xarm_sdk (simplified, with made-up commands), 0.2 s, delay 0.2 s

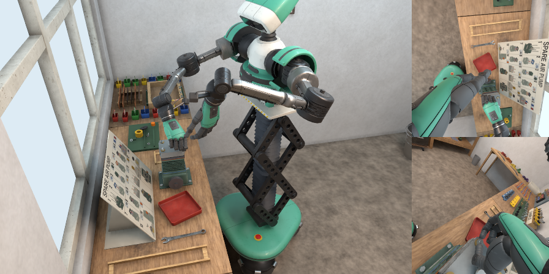R 487 112 193, 0 0 -100, -12 99 0, 3, tips 18 33 107, 19 59 108, 6 43 74, -10 40 66, -21 39 59. L 501 302 450, 32 -85 -41, 8 -41 91, 10, tips 69 -88 87, 29 -109 120, 5 -116 127, -18 -110 121, -41 -93 104. Base. Camera 838 1257 1057, -31 -77 -56, -91 40 -4
right.set_servo_cartesian([487.2, 112.4, 192.8, 179.8, -0.2, -172.8])
right.set_gripper_position(29)
right.move_thumb(17.7, 33.2, 106.5)
right.move_index(18.6, 59.5, 107.7)
right.move_middle(6.4, 43.5, 73.8)
right.move_ring(-9.7, 40.3, 66.2)
right.move_little(-21.2, 38.8, 59.5)
left.set_servo_cartesian([501.1, 301.7, 450.3, 114.5, -3.7, 19.1])
left.set_gripper_position(89)
left.move_thumb(68.9, -87.9, 86.9)
left.move_index(28.9, -109.4, 120.0)
left.move_middle(5.4, -116.3, 127.2)
left.move_ring(-18.3, -109.6, 121.4)
left.move_little(-41.5, -93.0, 104.4)
base.move(0.0, 0.0, 0.0)

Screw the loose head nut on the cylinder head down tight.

right.set_servo_cartesian([488.0, 111.8, 193.0, 179.9, -0.2, -197.1])
right.set_gripper_position(0)
right.move_thumb(18.1, 37.3, 104.4)
right.move_index(19.3, 52.9, 105.2)
right.move_middle(6.4, 43.5, 71.8)
right.move_ring(-9.7, 40.3, 64.2)
right.move_little(-21.2, 38.8, 57.5)
left.set_servo_cartesian([501.1, 301.7, 450.3, 114.6, -3.7, 19.1])
left.set_gripper_position(86)
left.move_thumb(68.3, -87.2, 86.9)
left.move_index(28.8, -109.6, 120.0)
left.move_middle(5.4, -116.5, 127.2)
left.move_ring(-18.3, -109.8, 121.3)
left.move_little(-41.3, -92.6, 104.5)
base.move(-0.1, -0.1, 0.0)
